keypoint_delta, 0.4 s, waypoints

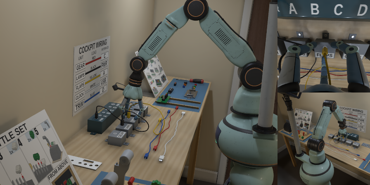R -7 577 1550, -13 99 -2, 69 11 72, 48, tips 0 -30 147, 26 15 147, -31 20 147. Base. Camera 636, 2 29 96, 100 -7 0

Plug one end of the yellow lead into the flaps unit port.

R502498500507501507493499493t500506500i495497500m507494501 B500500500
